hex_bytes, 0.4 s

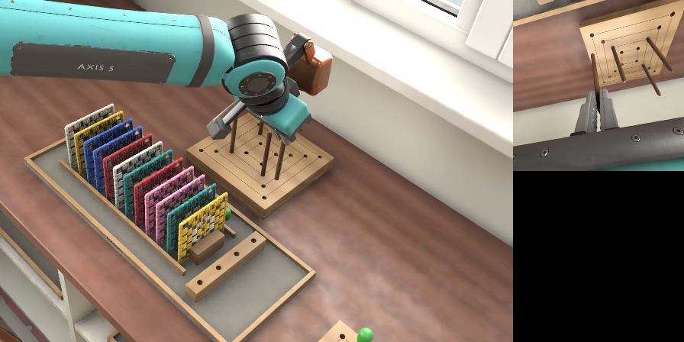R 114 621 722, 34 87 36, -73 0 68, 6. Camera 1593, 8 70 71, 99 -11 0

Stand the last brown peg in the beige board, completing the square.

5039A5A03800800800FF0
